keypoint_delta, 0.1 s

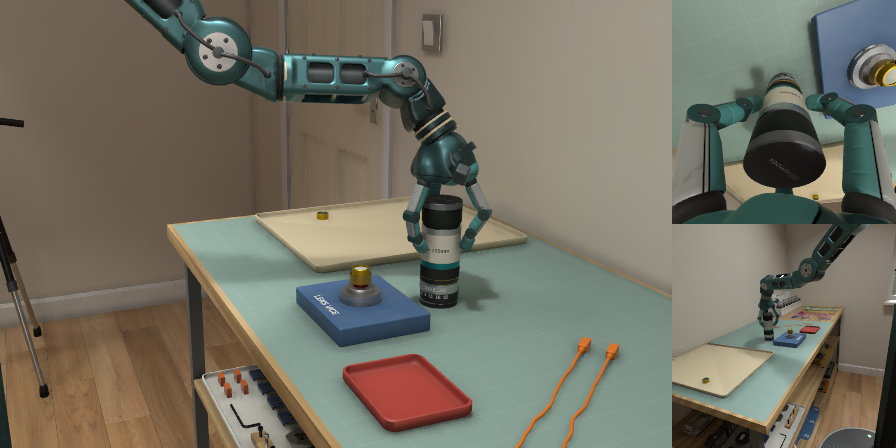R 159 345 1088, 0 100 0, -92 0 39, 58, tips 0 -37 152, 32 19 152, -32 18 152. Base. Camera 447, 0 28 96, 100 0 0

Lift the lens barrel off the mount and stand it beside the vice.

R499466500511501495490501504t500495500i504502500m495503500 B500500500
